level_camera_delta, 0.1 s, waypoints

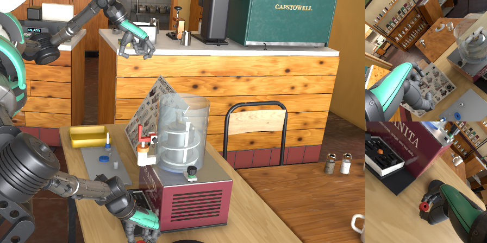R -49 752 1027, 0 100 1, 86 0 50, 20, tips 15 28 124, 24 63 125, 5 63 126, -10 43 56, -22 42 51. L -129 369 1522, 0 100 0, -99 0 -14, 29, tips 16 -16 107, 16 -78 108, 6 -44 74, -10 -40 66, -22 -39 60. Base. Camera 790, 3 36 93, 100 -8 0

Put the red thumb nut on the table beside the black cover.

R500513499500501500486t501517495i499492498m501492496r500499500l500500500 L500500499501499500501t500500500i500500500m500500500r500500500l500500500 B500500500
